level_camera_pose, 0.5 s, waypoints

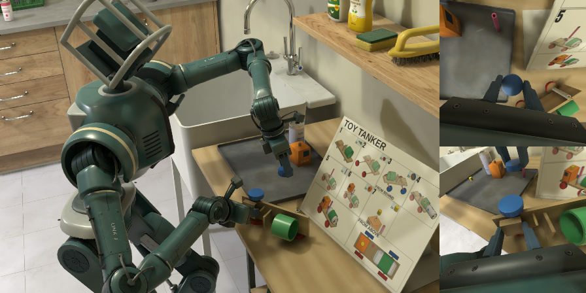R 9 949 1327, 49 53 69, 81 0 -58, 39. L 128 884 1430, 26 97 4, 17 0 -99, 43. Base. Camera 1005, -4 49 87, 100 7 0
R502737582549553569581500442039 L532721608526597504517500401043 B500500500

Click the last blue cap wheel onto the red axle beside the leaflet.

R502737582549553569582500442029 L530714571525597504516500401032
